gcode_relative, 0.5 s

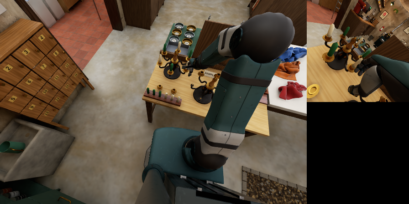R 589 32 227, -1 1 -100, 100 2 -1, 41, tips 15 19 124, 24 74 125, 6 74 125. Base. Camera 1 183 886, 43 8 -90, 17 -98 0

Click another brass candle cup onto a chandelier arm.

G91 G1 X-22.3 Y112.6 Z17.8 A-0.2 B-0.3 C13.0 S41.0
